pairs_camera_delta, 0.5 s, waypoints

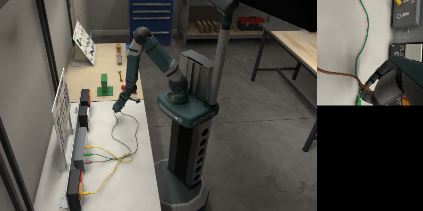R -269 30 1947, -11 29 95, -74 61 -27, 3, tips 16 34 124, 16 59 125, 7 45 62. Base. Camera 1256, 4 -81 -59

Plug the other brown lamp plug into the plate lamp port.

position x=-45 y=+35 z=-48 rotation rx=+6.4 ry=-14.0 rz=-16.4 grip=-3 thumb thumb_x=+1 thumb_y=+12 thumb_z=-3 index index_x=+2 index_y=-12 index_z=-5 middle middle_x=+0 middle_y=+0 middle_z=+0 | base forward=+0 left=+0 turn_left=+0.0
